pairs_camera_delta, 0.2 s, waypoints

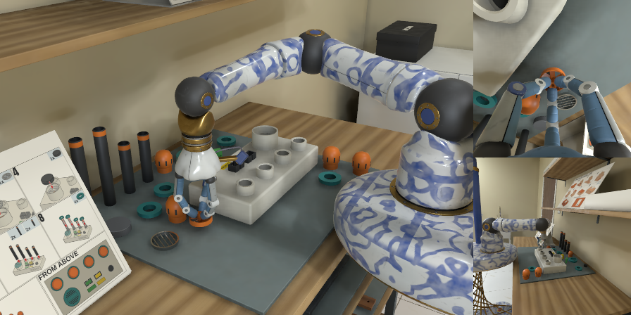R -76 111 1032, 1 90 44, -33 42 -84, 9, tips 0 -11 146, 11 7 146, -11 7 147. Base. Camera 1433, -2 -89 -45

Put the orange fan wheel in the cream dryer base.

position x=+11 y=-46 z=-5 rotation rx=+0.5 ry=+4.6 rz=+1.9 grip=-9 thumb thumb_x=+0 thumb_y=+6 thumb_z=-3 index index_x=-6 index_y=-4 index_z=-4 middle middle_x=+8 middle_y=-6 middle_z=-4 | base forward=+0 left=+0 turn_left=+0.0
